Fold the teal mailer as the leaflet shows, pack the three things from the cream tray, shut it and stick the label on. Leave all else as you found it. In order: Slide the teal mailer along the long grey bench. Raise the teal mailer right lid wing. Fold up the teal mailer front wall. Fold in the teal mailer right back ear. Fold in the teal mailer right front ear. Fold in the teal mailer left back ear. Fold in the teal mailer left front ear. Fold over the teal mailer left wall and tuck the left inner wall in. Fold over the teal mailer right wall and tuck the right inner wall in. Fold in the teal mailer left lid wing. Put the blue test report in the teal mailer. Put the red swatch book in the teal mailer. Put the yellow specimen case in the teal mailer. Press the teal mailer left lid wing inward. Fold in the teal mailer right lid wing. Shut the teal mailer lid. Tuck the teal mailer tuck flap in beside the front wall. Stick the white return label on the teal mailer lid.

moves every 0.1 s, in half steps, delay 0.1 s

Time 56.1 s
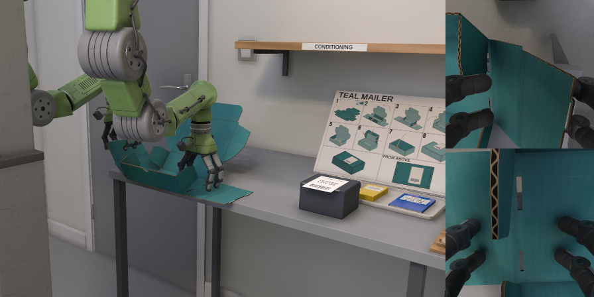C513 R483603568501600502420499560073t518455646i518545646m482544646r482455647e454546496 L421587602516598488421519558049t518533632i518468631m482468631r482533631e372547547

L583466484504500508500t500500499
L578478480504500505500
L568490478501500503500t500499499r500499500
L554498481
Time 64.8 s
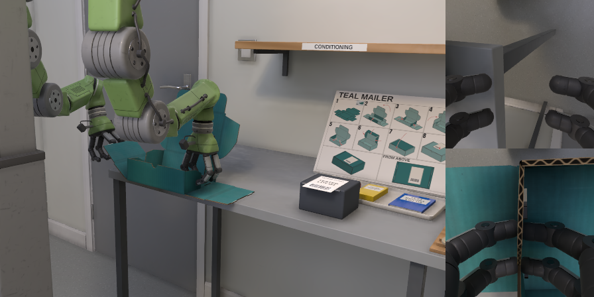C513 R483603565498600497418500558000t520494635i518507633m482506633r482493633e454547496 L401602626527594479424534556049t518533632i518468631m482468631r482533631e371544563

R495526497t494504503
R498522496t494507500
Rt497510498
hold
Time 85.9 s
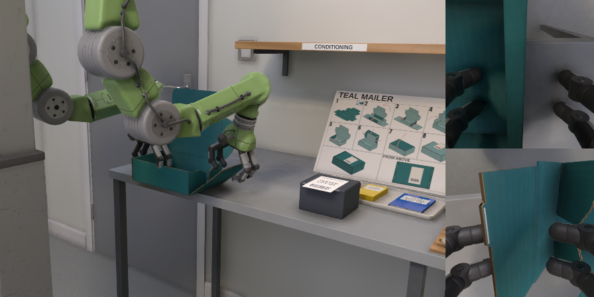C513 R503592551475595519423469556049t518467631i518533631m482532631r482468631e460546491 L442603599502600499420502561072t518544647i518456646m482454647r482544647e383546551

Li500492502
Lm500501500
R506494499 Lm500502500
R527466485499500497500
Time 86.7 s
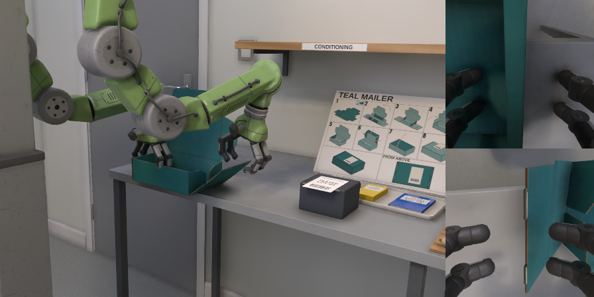C513 R512583545477596519423470556049t518467631i518533631m482532631r482468631e465542492 L442603600502600499420502561072t518544647i518456646m482454646r482544647e383546551

R545576470504500508500 Lm500504501
R519602489
R497600508
R464568531496500495500 Li500490502m500504500
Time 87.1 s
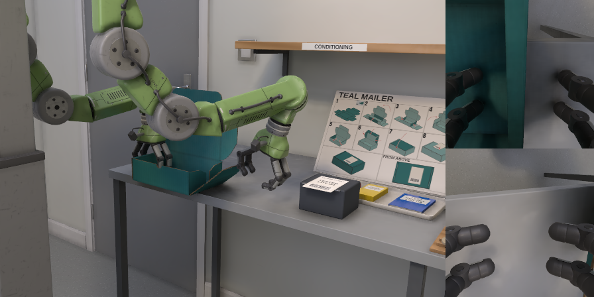C513 R522595538472594521424465555049t518467631i518533631m482532631r482468631e471543491 L442603599502600499420502561071t518544647i518457646m482455647r482544647e383546551

R439532548494500491500
R424508555 Li500489502
R426496556
R433478553502500504500 Li500489502m500505500
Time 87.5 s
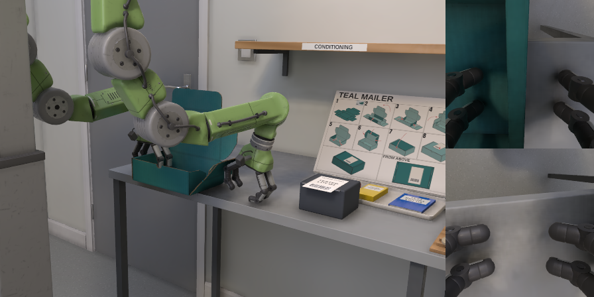C513 R512604545476595518423470556049t518467631i518533631m482532631r482468631e464547491 L442603599502600499421502561071t518544647i518457646m482455647r482544647e383546551

R439462548506500506500 Li500489502
R449448540506500506500
R455442535 Li500488502
R454450536
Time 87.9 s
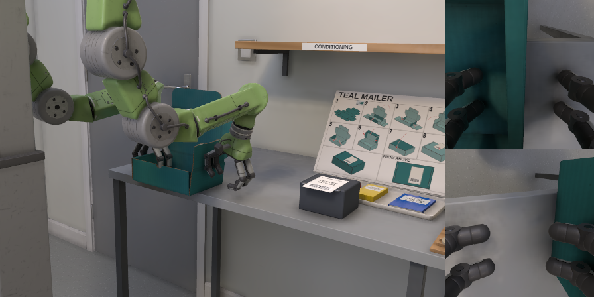C513 R499596555474594521424467555049t518467631i518533631m482532631r482468631e459547491 L442603599502600499421502561072t518544647i518457646m482455646r482544647e383546551

R449462540
R449486540i500502501m500502501 Lm500504501
R457504536499500502500 Li500487502
R474510521i500503501m500503501
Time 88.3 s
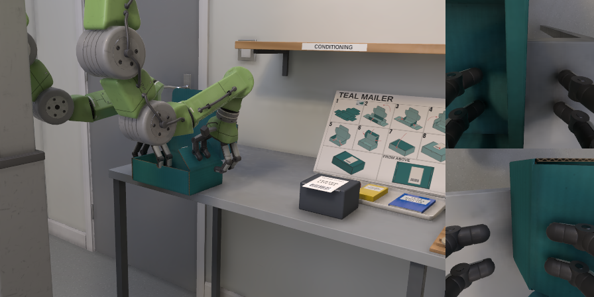C513 R489588562473594521424466555047t518467631i518531630m482531631r482468631e457546492 L442603599502600499420502561071t518544647i518457646m482456646r482544647e383546551

R491506510
Li500487501
Ri500503501m500503501
R499506502t500503500i500498501m500498501r500503500
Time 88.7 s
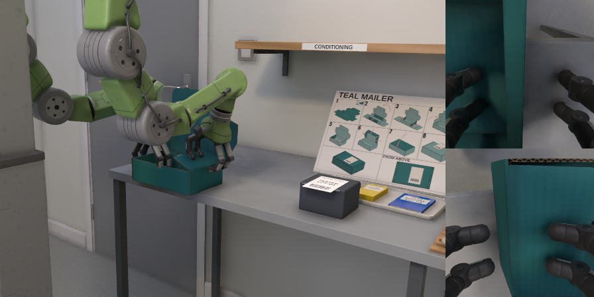C513 R486589565473594521424466555048t518467631i518531630m482532631r482468631e457546493 L442603600502600499421502561072t518544647i518456647m482455647r482544647e383546551

R489516502t500505499i500495500m500496500r500505499 Lm500505500
R479526503498500499500t500505500m500495500
R475534498494500494500t500504500i500496500m500496500r500504500 Li500487501
R478538490492500490500t500503499i500497499m500496499r500504499
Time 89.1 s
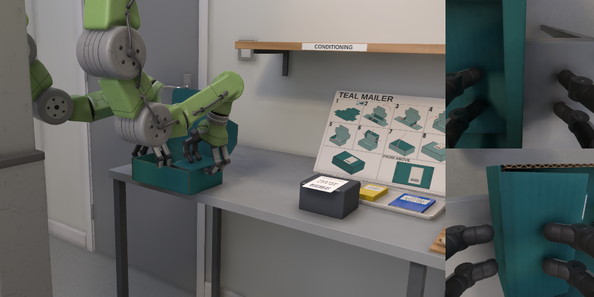C513 R483592565473594521424466556039t518472631i518527630m482528631r482472630e456547492 L442603600502600499421502561072t518544647i518456646m482455647r482544647e383546551

R483540486490500486500t500508497i500490496m500489496r500511496 Li500486501
R487542484488500485500t500509496i500487495m500487494r500513494
R485546483487500484500t500506498i500493498m500493497r500508497
R482546483487500484500i500497500m500498500r500506499
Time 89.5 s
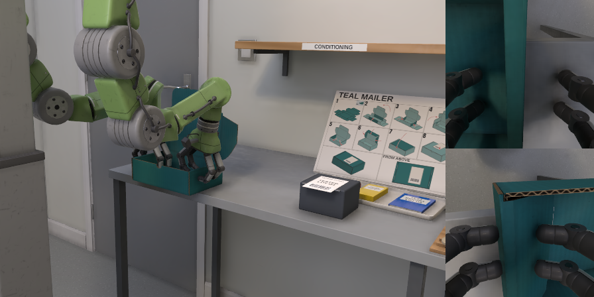C513 R480599562483598514421478558027t518477628i518519627m482519627r482477628e452548488 L442603599502600499421502561072t518544647i518456646m482456646r482544647e383546551

R487532491t500503500r500505500
Rt500501500i500501501m500503502r500503500
R496508502t500500501i500503502m500504502r500501501 Li500485501
Rt500499501i500504502r500499501
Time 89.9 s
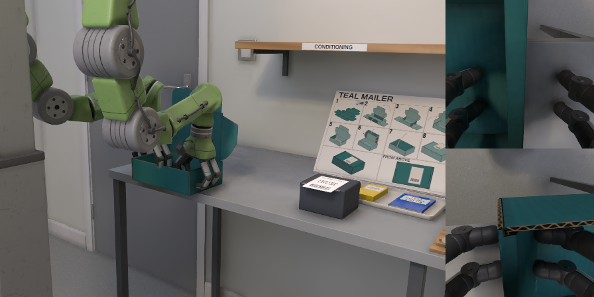C513 R479603560489599510420486559026t518477628i518520628m482520628r482477628e450549486 L442603599502600499421502561072t518544647i518456646m482456646r482544647e383546551

Rr500500501
R499506502501500503500t500506498i500491497m500491496r500510497
R503506499503500507500t500508497i500488494m500489494r500513495 Li500485501m500505501
R504506498504500508500t500512496i500485493m500485493r500517494
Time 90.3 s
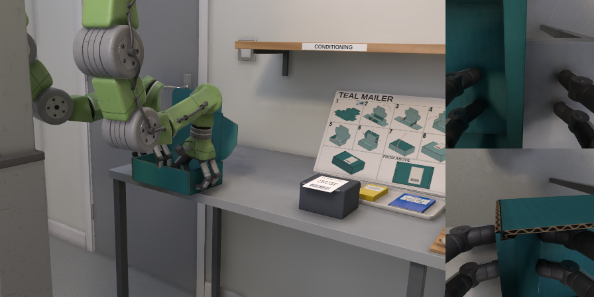C513 R479603559488599510421485559027t518477629i518520628m482520628r482477629e450549486 L442603600502600499421502561072t518544647i518456646m482455646r482544647e383546551

R503504499506498509500t500512496i500489496m500489496r500516494 Li500484501
R500504500506498509500i500489497m500489497r500516495
R500504500506500509500t500510496i500488495m500488495r500516494
R503506499506500509500t500510496i500487494m500487494r500516493
